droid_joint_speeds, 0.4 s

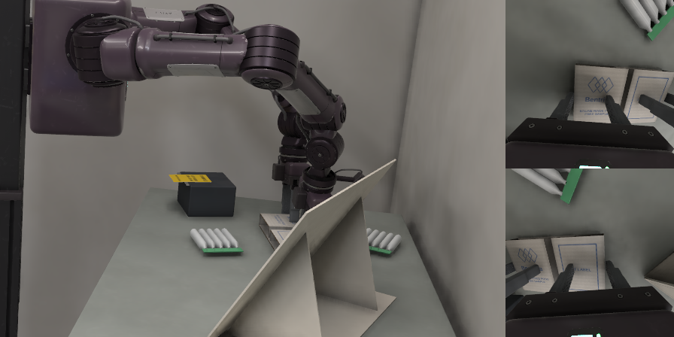R joints 100 34 -123 90 -54 13 -30, 523 -153 35, 1 18 -98, -4 -98 -18, 60. L joints 94 10 -114 75 -60 13 -26, 529 -6 38, 0 -16 -99, -6 -99 16, 60. Torso joints 725. Base. Camera -77 -1720 617, 27 93 -26, 96 -26 10

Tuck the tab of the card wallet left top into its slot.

[0.00, 0.00, 0.00, 0.00, 0.00, 0.00, 0.00, 0.45, -0.02, -0.02, 0.00, -0.01, 0.01, -0.01, 0.00, 0.46, 0.000, 0.000, 0.000, 0.000]
